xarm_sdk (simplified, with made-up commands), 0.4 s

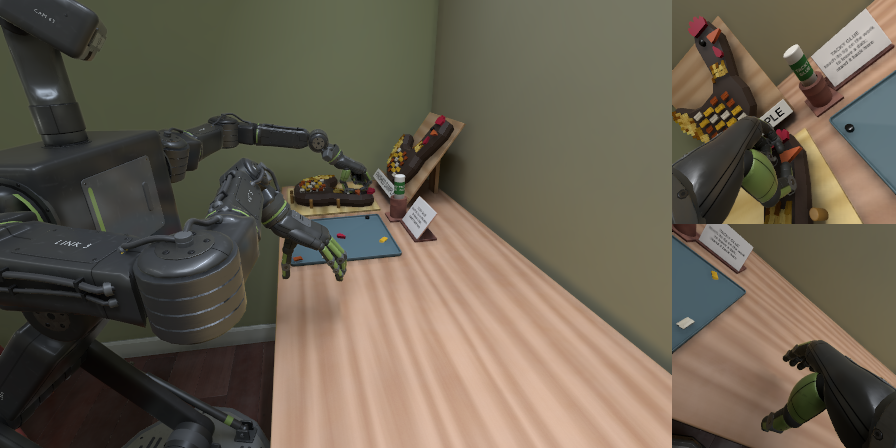R 400 71 87, -1 0 -100, 98 20 -1, 88, tips 15 -5 124, 21 98 125, 4 98 126, -12 99 122, -28 99 105. L 451 632 54, 10 3 -99, -97 -22 -11, 6, tips 18 -32 106, 18 -61 108, 7 -45 64, -10 -43 57, -22 -41 52. Base. Camera 538 -524 461, -13 90 -41, 99 13 -4
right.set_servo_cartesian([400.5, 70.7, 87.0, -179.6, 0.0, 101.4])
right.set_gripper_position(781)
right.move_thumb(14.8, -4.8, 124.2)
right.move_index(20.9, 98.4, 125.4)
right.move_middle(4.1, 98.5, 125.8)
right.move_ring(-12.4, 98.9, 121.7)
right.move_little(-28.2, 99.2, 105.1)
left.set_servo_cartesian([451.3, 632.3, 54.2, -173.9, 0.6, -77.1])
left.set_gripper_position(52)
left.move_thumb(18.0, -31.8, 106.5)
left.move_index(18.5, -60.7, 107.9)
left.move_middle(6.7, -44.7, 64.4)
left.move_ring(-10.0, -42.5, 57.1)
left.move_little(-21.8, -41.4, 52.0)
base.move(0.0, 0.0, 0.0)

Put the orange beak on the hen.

right.set_servo_cartesian([400.2, 70.3, 87.1, -179.6, 0.0, 101.4])
right.move_thumb(14.9, -5.0, 124.2)
right.move_index(20.9, 98.0, 125.2)
right.move_middle(4.1, 99.2, 125.3)
right.move_ring(-12.5, 98.7, 121.7)
right.move_little(-28.2, 100.1, 105.0)
left.set_servo_cartesian([451.0, 631.7, 48.6, -173.9, 0.6, -77.1])
left.set_gripper_position(0)
left.move_thumb(18.2, -34.7, 104.9)
left.move_index(19.1, -56.9, 106.4)
left.move_ring(-10.1, -42.7, 57.1)
left.move_little(-21.4, -41.4, 51.9)
base.move(0.0, -0.1, 0.0)
